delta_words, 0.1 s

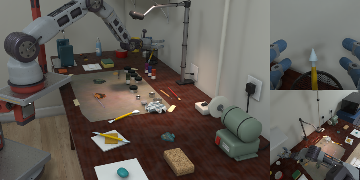R 140 515 1972, 72 12 68, 69 -1 -73, 91, tips 18 -54 147, 18 53 147, -18 52 146, -18 -52 146. Base. Camera 648, 0 40 92, 100 0 0

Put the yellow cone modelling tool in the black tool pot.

R left 9 up 5 near 8 open 1t500500499i500501500m500502500r500498500
